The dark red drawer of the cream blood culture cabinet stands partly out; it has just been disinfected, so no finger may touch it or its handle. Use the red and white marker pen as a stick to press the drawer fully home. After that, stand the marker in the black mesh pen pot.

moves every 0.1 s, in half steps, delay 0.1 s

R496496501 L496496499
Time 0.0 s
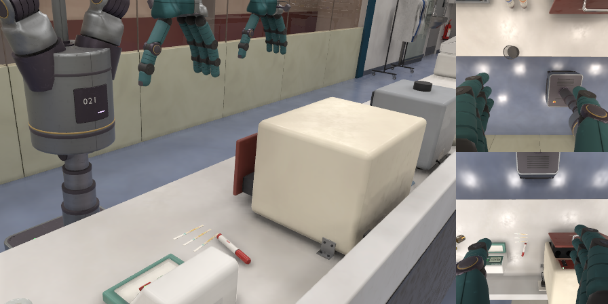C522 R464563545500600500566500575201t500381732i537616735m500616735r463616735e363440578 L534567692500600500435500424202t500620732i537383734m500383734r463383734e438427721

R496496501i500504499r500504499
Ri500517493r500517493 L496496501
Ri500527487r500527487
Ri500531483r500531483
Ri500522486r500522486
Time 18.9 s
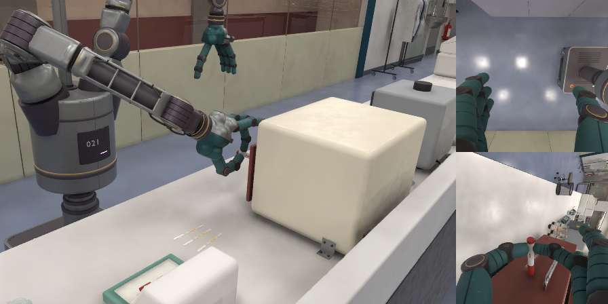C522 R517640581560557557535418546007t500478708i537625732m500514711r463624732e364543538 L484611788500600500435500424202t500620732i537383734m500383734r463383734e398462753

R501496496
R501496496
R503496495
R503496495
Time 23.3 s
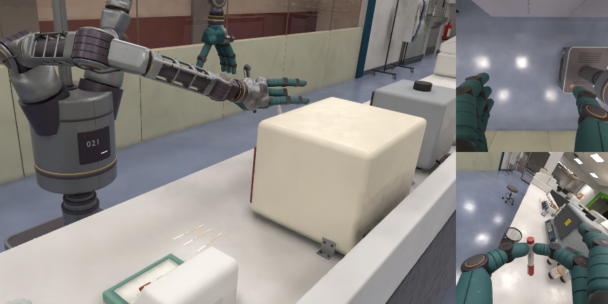C522 R557615675571529564569456443007t500478708i537624732m500514711r463625732e403556568 L484611788500600500435500424202t500620732i537383734m500383734r463383734e397462753

R541476586531518513500
R539478583531518513500
R536480577530518511500e534616547 Le512502498
R529486564530520511500e528634544
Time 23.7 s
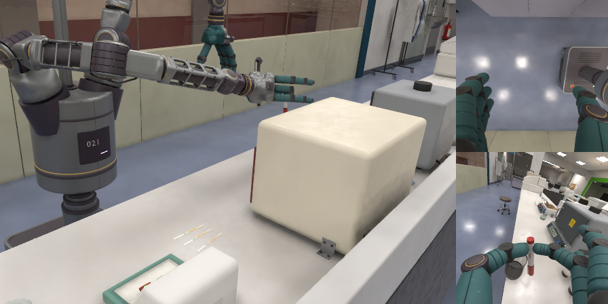C522 R567611695576524560565480426007t500478708i537624732m500514711r463625732e411569578 L484611788500600500435500424202t500620732i537383734m500383734r463383734e397462754

R523492549528518511500
R515492528526516508500
R508498513521512504500
hold
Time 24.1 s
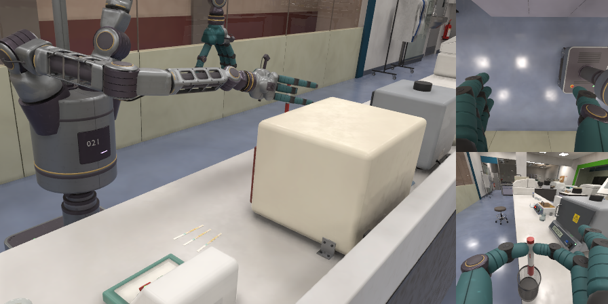C522 R571611703580521556557499418007t500478708i537624732m500514711r463625732e414587584 L484611788500600500435500424202t500620732i537383734m500383734r463383734e397461754

hold
hold
R496496501502502498500
hold
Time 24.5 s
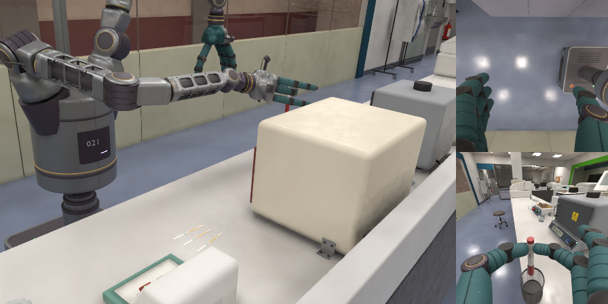C522 R571611703581519555556500417007t500478708i537624732m500514711r463625732e413591585 L484611788500600500435500424202t500620732i537383734m500383734r463383734e397461754

hold
R498494498
hold
hold
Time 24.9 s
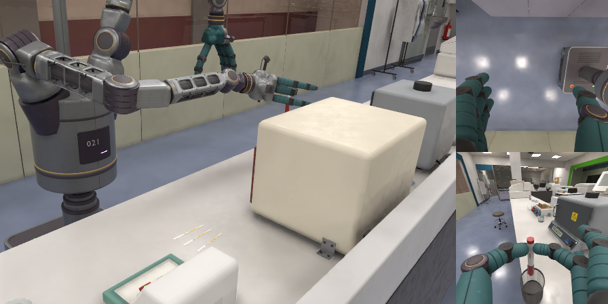C522 R571611703581519555556500417007t500478708i537624732m500514711r463624732e413593585 L484611788500600500435500424202t500620732i537383734m500383734r463383734e397461754

R496494501
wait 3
R498510498502500502500
R497528494503500504500
R499548492503500506500
R499556492503500504500
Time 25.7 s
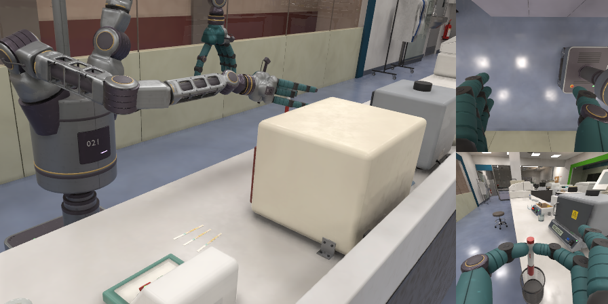C522 R571616702581520555556503417007t500478708i537624732m500514711r463625732e413594585 L484611788500600500435500424202t500620732i537383734m500383734r463383734e397461754

R497564494502500502500
R497568496502502502500
R496562499e495556517
R496552499e494546515
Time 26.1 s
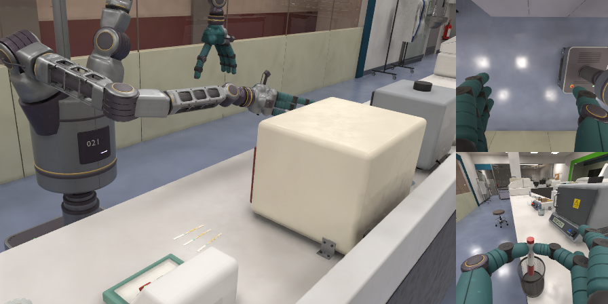C522 R571631702581521555556505417007t500478708i537624732m500514711r463624732e411604587 L484611788500600500435500424202t500620732i537383734m500383734r463383734e397462754

R497540496e496534515
R498526498e498522513
R496512501500500502500e502508510
R496502501e503502508
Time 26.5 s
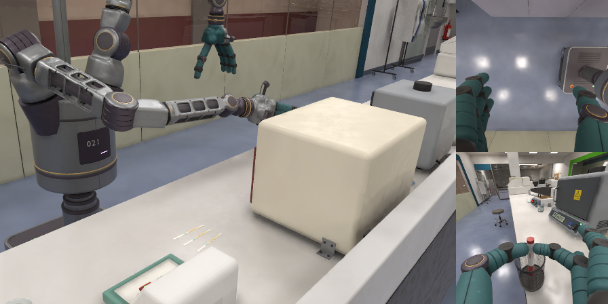C522 R571638701581520555556505417007t500478708i537624732m500514711r463624732e410610588 L484611788500600500435500424202t500620732i537383734m500383734r463383734e397462754

Re505496505
hold
hold
R496496499
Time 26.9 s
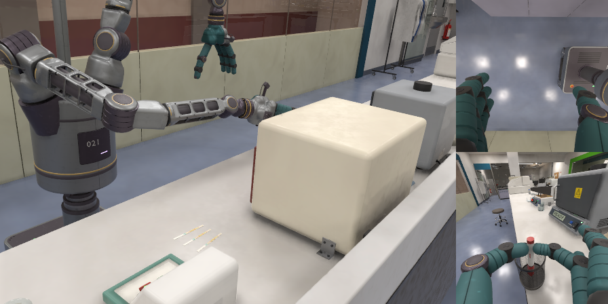C522 R571638701581521555555506417007t500478708i537624732m500514711r463624732e410610588 L484611788500600500435500424202t500620732i537383734m500383734r463383734e397462754

R496500499498502500500
R498502498
R498502500
R498500500
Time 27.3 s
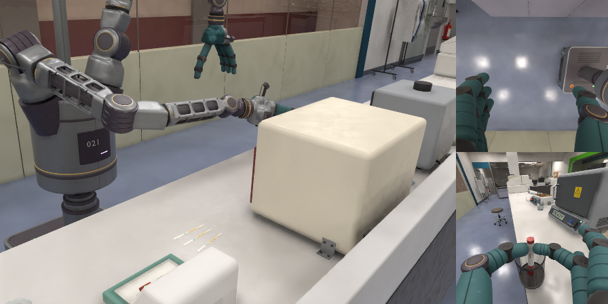C522 R571639701581522554555505416007t500478708i537624732m500514711r463625732e410611589 L484611788500600500435500424202t500620732i537383734m500383734r463383734e397462754

R496500501
R496500499
R496502499
hold
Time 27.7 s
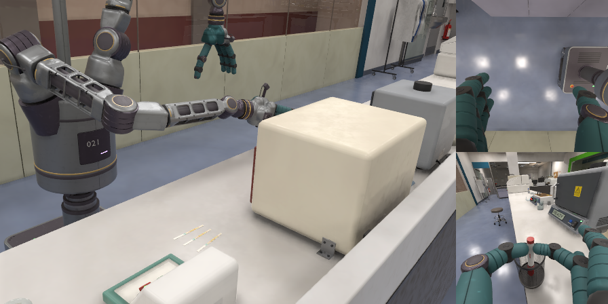C522 R571640701581522554555505416007t500478708i537624732m500514711r463625732e410611589 L484611788500600500435500424202t500620732i537383734m500383734r463383734e397462754

R496500501
R498500500
R498502498
R496502499
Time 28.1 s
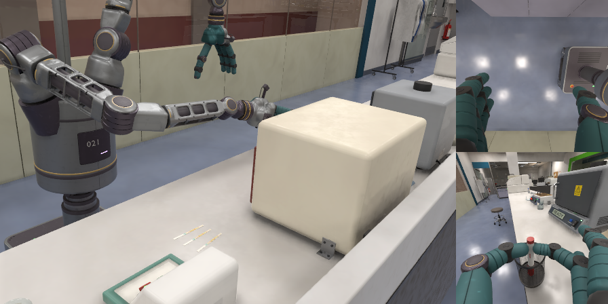C522 R571641701581522554555505416007t500478708i537624732m500514711r463624732e410612589 L484611788500600500435500424202t500620732i537383734m500383734r463383734e397462754

R496500499
R496500501
R498496500
hold
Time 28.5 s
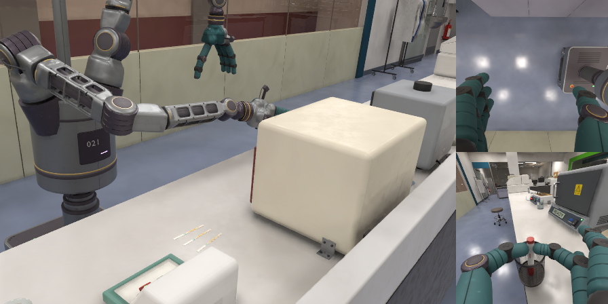C522 R571641701581522554555505416007t500478708i537624732m500514711r463624732e410613589 L484611788500600500435500424202t500620732i537383734m500383734r463383734e397462754

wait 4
Rt500508496m500486492
Rt500503499m500495498
Rt500499500m500501500
Rt500498500
Rt500498500m500502500
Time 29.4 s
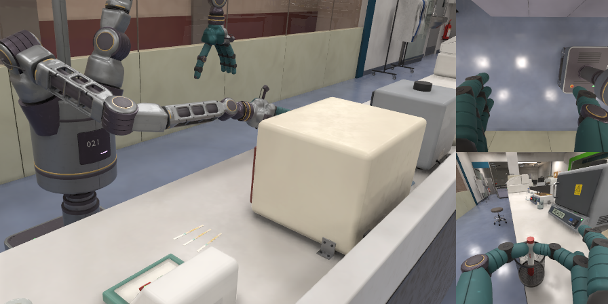C522 R571642701581522554555505416009t500477708i537624732m500514711r463625732e410612589 L484611788500600500435500424202t500620732i537383734m500383734r463383734e397462754

Rt500495500i500512495m500507500r500511494
Rt500491500i500522488m500512500r500525486
Ri500526484m500512500r500527484
Rt500496500i500521486r500524484
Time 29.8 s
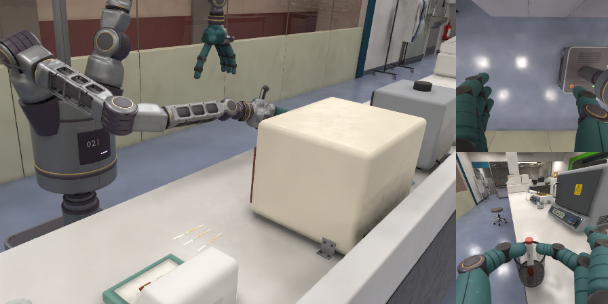C522 R571642701581522554555505416029t500469708i537648719m500527711r463650718e410613589 L484611788500600500435500424202t500620732i537383734m500383734r463383734e397462754

Ri500517488r500515489
Ri500512491r500509492
Rr500504496
R496494499t500499500i500503497m500502500r500503497
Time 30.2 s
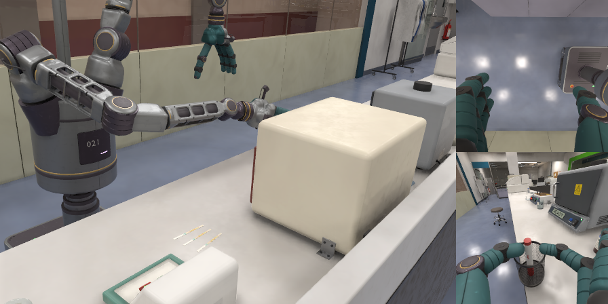C522 R571642701581522554555505416032t500469708i537663708m500529711r463662708e410613589 L484611788500600500435500424202t500620732i537383734m500383734r463383734e397462754

R493486497t500493500m500507500
R489478494t500498500m500502500
R480464489t500494500i500504496m500506500
R473454486t500492508m500509511
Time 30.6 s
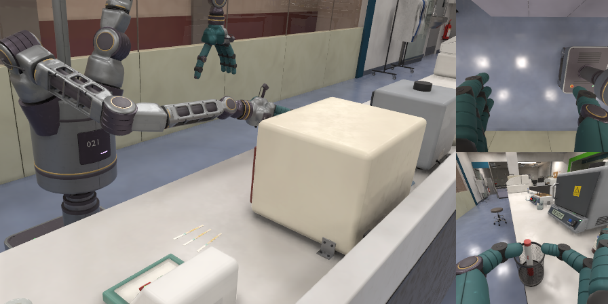C522 R569638700581522554554505416040t500465708i537661710m500533711r463664707e409612586 L484611788500600500435500424202t500620732i537383734m500383734r463383734e397462754

R466444481t500489514m500511514
R462438478i500505495
R454434471t500493509
R451436472t500499502e477468449
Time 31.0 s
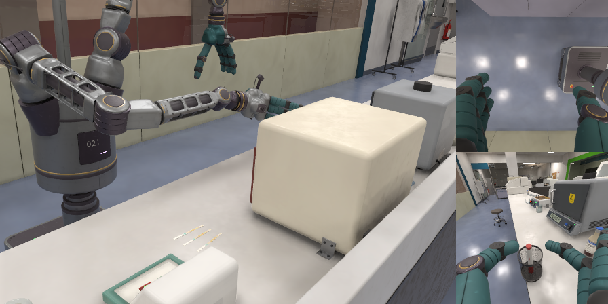C522 R562626695582522553554505416063t500453722i537661710m500544725r463664707e405608577 L484611788499600500435500424202t500620732i537383734m500383734r463383734e397462754

R451442472e475472451
R455452475e478470457
R464462480e482470465
R473472486e488476476
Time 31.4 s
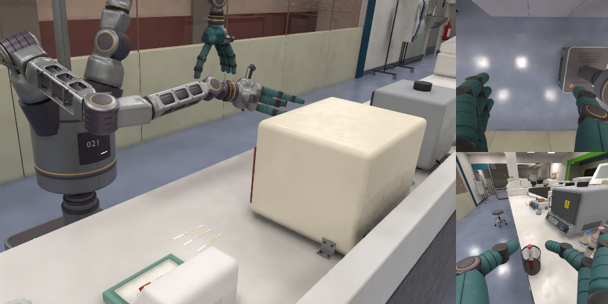C522 R553617689582522553554505416062t500454722i537661710m500544725r463664707e399604568 L484611788500600500435500424202t500620732i537383734m500383734r463383734e397462754

R485484493e493480485
R492492499
hold
hold
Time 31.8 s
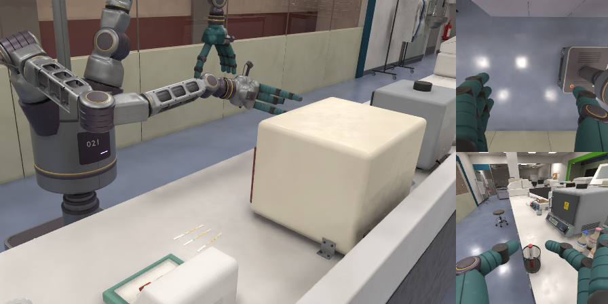C522 R552615688581522554554505416062t500454722i537661710m500544725r463664707e398602566 L484611788500600500435500424202t500620732i537383734m500383734r463383734e397462753

hold
R496496499
hold
hold
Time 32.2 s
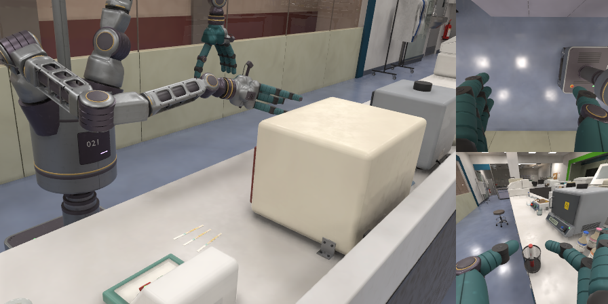C522 R552615688581522554555505416062t500454722i537661710m500544725r463664707e398602566 L484611788500600500435500424202t500620732i537383734m500383734r463383734e397462754

hold
hold
hold
hold
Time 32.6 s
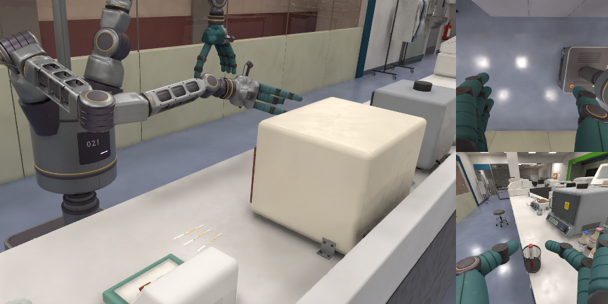C522 R552615688581522554555505416062t500454722i537661710m500544725r463664707e398602566 L484611788500600500435500424202t500620732i537383734m500383734r463383734e397462754

hold
hold
hold
hold
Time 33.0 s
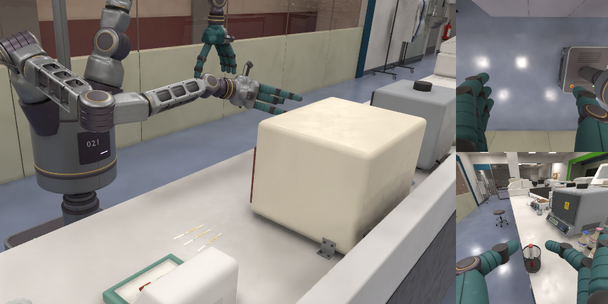C522 R552615688581522554555505416062t500454722i537661710m500544725r463664707e398602566 L484611788500600500435500424202t500620732i537383734m500383734r463383734e397462754

done
